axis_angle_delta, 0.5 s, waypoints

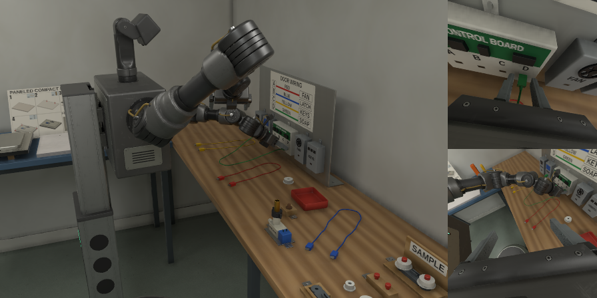R 375 -85 1209, 22 76 -61, 95 -31 -5, 110. L 756 170 916, 82 -5 -57, -6 -100 0, 34. Base. Camera -173 -1363 1568, 36 87 -35, 92 -39 -2

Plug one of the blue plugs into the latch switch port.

right position: 0.0 0.0 0.0
left position: -6.0 -0.2 5.3; rotation: 0.00 0.00 -1.00 9.7; gripper: 4.2
